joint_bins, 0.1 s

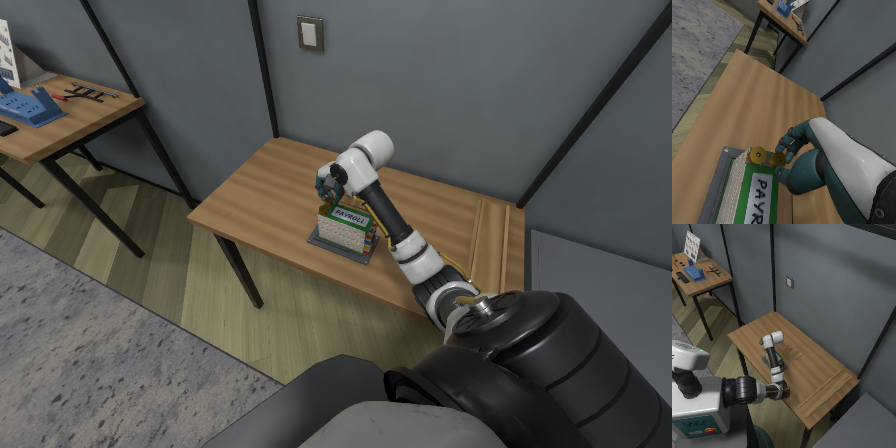R joints 19 30 110 33 -87 0, 509 -346 136, 0 -1 -100, 98 19 -1, 12, tips 12 35 123, 25 65 125, 5 58 123, -10 43 56, -22 42 51. Torso joints 360. Base. Head -34 49. Camera 75 -60 660, 52 -36 -77, -56 -83 1

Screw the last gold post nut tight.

128 124 129 120 126 134 0 128 128 128 128 128 128 128 128 128 128 128 128 128 128 128 128 128 128 128 128 128
